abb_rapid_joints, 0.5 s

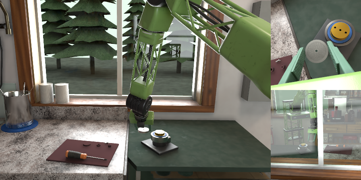R joints 5 56 109 -121 29 -21, 929 -171 115, 44 -46 -77, -72 -69 0, 57. Torso joints 885. Base. Camera 69 490 581, 79 -56 -24, -57 -82 1
MoveAbsJ [4.6,55.9,108.5,-120.7,29.2,-21.1], vmax, fine, tool0;
g_MoveTo 56.7;
Set_torso [884.5];
Set_base [0.0,0.0,0.0];

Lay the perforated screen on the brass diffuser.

MoveAbsJ [10.1,54.6,109.2,-120.1,29.0,-22.1], vmax, fine, tool0;
g_MoveTo 47.2;
Set_base [0.1,0.0,0.0];
